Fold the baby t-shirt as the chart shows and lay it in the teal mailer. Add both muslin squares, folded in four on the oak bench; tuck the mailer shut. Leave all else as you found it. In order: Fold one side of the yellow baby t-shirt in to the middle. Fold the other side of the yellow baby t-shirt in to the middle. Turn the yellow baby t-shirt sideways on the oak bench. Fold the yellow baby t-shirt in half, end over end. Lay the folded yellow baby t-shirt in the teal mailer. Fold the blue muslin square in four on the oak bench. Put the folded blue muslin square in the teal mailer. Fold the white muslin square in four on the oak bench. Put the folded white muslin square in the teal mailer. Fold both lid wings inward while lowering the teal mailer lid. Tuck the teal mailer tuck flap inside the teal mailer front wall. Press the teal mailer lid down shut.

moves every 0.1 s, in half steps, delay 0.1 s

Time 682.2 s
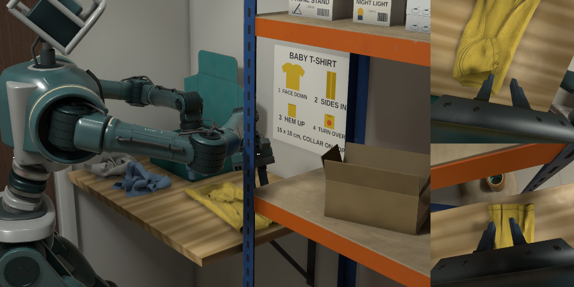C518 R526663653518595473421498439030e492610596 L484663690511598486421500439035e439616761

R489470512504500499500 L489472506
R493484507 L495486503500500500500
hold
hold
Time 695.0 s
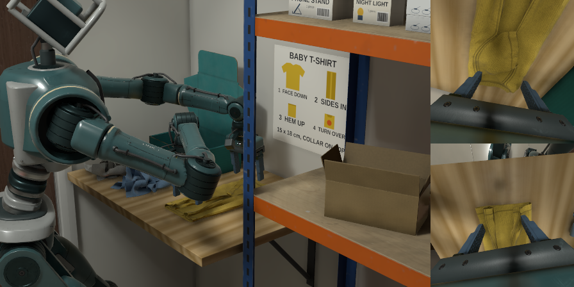C518 R478672666500600502427499568074e486627591 L523671707510599509429501571080e453611741

R503488482509464496462 L463478511491468504460
R506492481509464498500 L460482508491470504464
R506492479509464498500 L456486506491470506500
R507492477507464497500 L453488503491470506500
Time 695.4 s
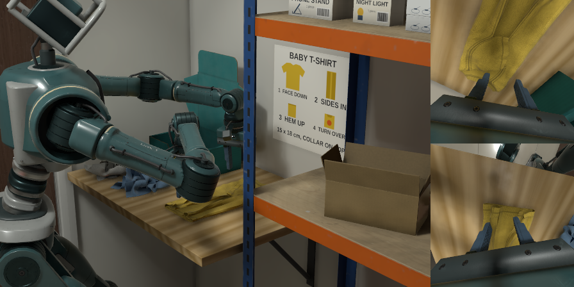C518 R479670662501600510411497545038e485625582 L514667709505600504415502552044e449611749

R507494475507464497500 L451490501491470506500
R507496475506464499500 L453490499489470506500e477500536
R505498474506464499500 L454492495489470506500
R505498476509464498500 L454494493491470506500
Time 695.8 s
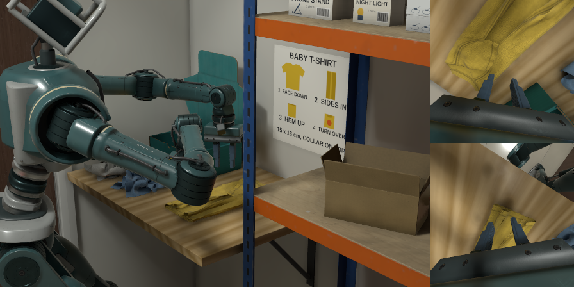C518 R481669656499599515402497519036e483623573 L503665708501600497405502531035e444612757

R504498478509464498500 L458498488491470506500
R506496481507466497500 L462498485491470506500
R505498485507466497500 L465500481491470502500
R503498486506464499500 L468502477492470500500
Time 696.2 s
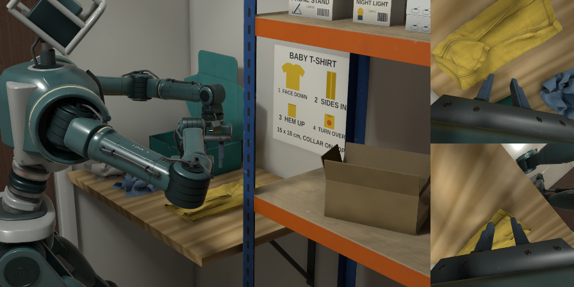C518 R482668652496598521401498489036e480621566 L494664704500599490400500506035e440614761

R502498490506464499500 L466502475492468498500
R501500494507464497500 L467500473492468498500
R500504500506464499500 L463502472494470499500
R501508504506464501500 L463504470494470499500
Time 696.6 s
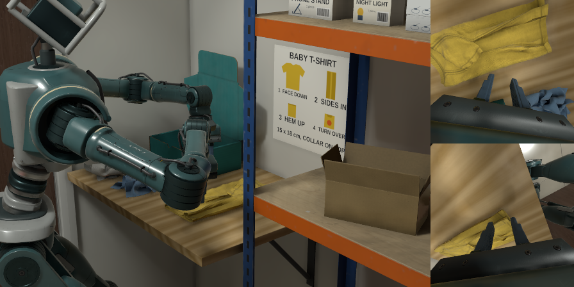C518 R482668651492597524406500466036e478620563 L487664699504599486401501485035e436617764

R505512507506464503500 L463504468492468498500
R507514507504466503500 L461504470492468500500
R507514507504470503500 L461506470492468500500e491508504
R505512507504478503500 L461508468492470498500
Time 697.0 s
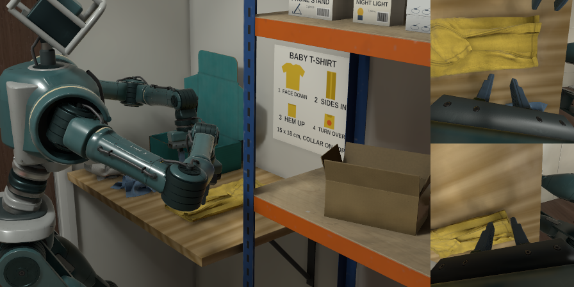C518 R483671653483596524419500442036e479622565 L477666692509598481409501459035e433620766

R503512507502488500500 L463508468494472499500
R498514508 L464512466494472499500
R498518512 L469530459496478499500
R497522514 L477546453500486500500
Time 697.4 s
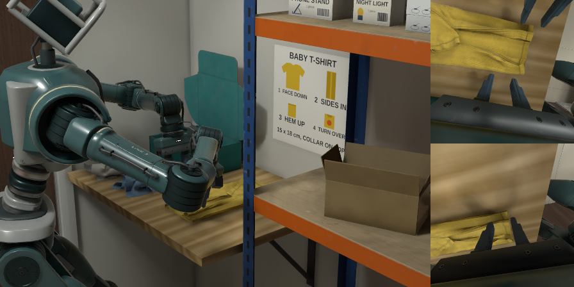C518 R483675655482596524421501439036e480623567 L470670684514597480418500443035e433624765

R498520512 L484548456500490502500
R498516510 L490540466500492502500
L496522481500496500500
L497508493
